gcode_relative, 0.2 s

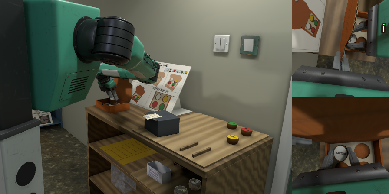R 686 94 857, 44 -19 -88, -39 -92 0, 42. L 751 135 906, -21 -35 -91, -87 49 1, 2. Base. Camera -553 -598 1216, 90 35 -24, 37 -93 3

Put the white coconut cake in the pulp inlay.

T1 G91 G1 X0.6 Y0.1 Z-12.3 A0.0 B0.0 C0.0 S40.7
T2 G91 G1 X0.0 Y0.0 Z0.0 A0.0 B0.0 C0.0 S4.9
